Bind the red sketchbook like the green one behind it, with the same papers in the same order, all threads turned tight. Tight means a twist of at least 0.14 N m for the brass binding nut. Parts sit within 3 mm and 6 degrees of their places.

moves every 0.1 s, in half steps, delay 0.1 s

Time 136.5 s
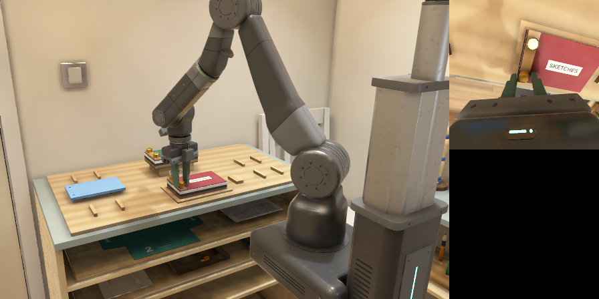C518 R471621539500600500567500574031e511489498

hold
R502498498500500502486
hold
hold
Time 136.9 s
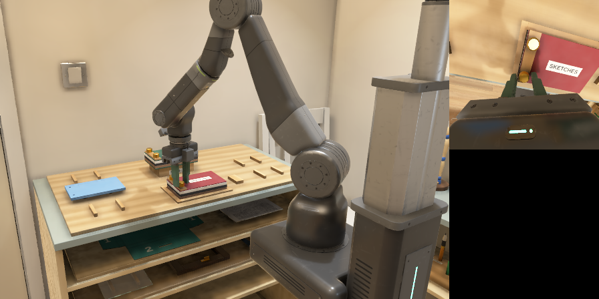C518 R471620539500600500566500575031e511489498

R502500500
hold
hold
R502500500500528500494
R502500500500576500500
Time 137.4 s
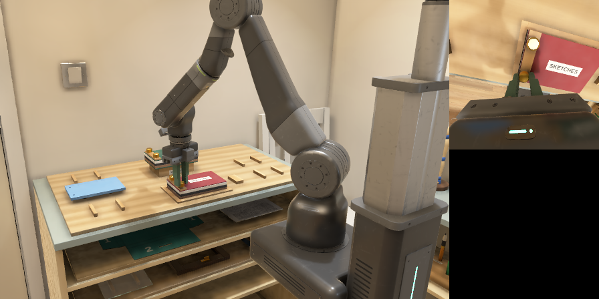C518 R471620539500600500568501573021e511489498

R502500500500608500500
R502500500500618498500
R502500500500620498500
R502500500500620500500
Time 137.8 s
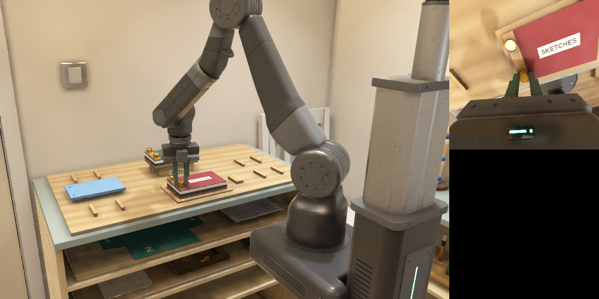C518 R471620539500600500600500503021e511489499

R502500500502620500500
R502500500500620500500
R502500500500620500500
R504500500500620500500
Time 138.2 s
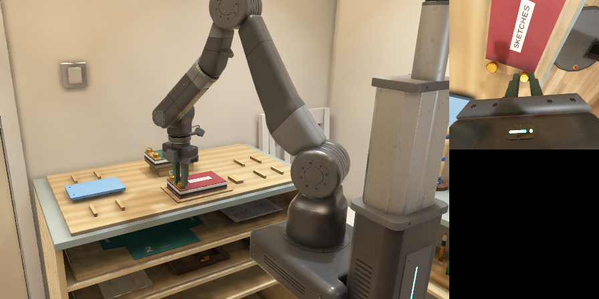C518 R471621539500600500573500432021e511489498

R504500500500620500500
R504500498500620500500
R504500498500620500500
R502500498500620500500
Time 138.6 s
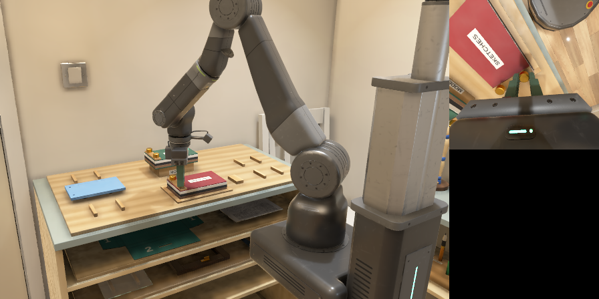C518 R471621539499600500481500402021e511489498

R502500498500620500500
R502500498500620500500
R502500498500620500500
R502500498500620500500
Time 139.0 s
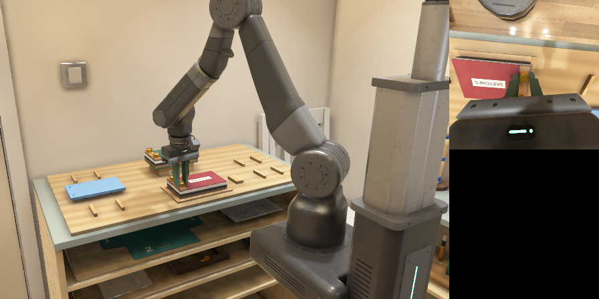C518 R471621539500600500417500444021e511489498

R502500498500620500500
R502500498500620500500
R502500498500620500500
R502500498500620500500
